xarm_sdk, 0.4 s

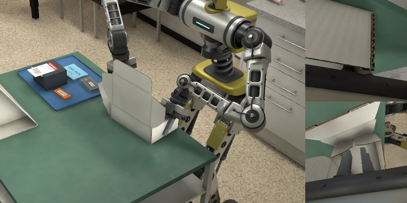R 410 -117 112, -4 12 -99, -100 1 4, 21. L 394 120 24, 55 7 -83, -12 99 0, 9. Base. Camera 1344 1138 1093, -55 -63 -56, -77 63 4
right.set_servo_cartesian([409.6, -116.6, 112.5, 177.6, 6.9, -90.8])
right.set_gripper_position(163)
left.set_servo_cartesian([394.4, 120.0, 24.0, 179.8, 33.4, -173.5])
left.set_gripper_position(71)
base.move(0.0, 0.0, 0.0)

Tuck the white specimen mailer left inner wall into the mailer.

right.set_servo_cartesian([425.9, -158.9, 149.5, 166.7, 14.2, -116.8])
left.set_servo_cartesian([435.5, 115.8, 18.0, 179.9, 33.8, -176.0])
left.set_gripper_position(48)
